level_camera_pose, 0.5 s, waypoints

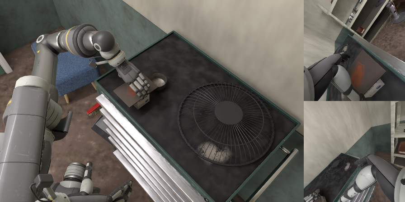R -95 584 190, 23 47 85, 90 23 -37, 81, tips 13 -10 103, 18 89 104, 3 90 105, -11 90 102, -24 88 86. L -74 799 597, 19 97 12, -64 3 77, 81, tips 13 31 89, 18 -110 89, 3 -111 91, -11 -111 87, -26 -105 71. Camera 875, 0 83 55, 100 0 0
R476646297523547585590523463081t500500500i500500500m500500500r500500500l500500500 L482700399519597512436503577081t500500500i500500500m500500500r500500500l500500500

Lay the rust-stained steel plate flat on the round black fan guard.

L481707399519597512436503577081i500499500l500499499
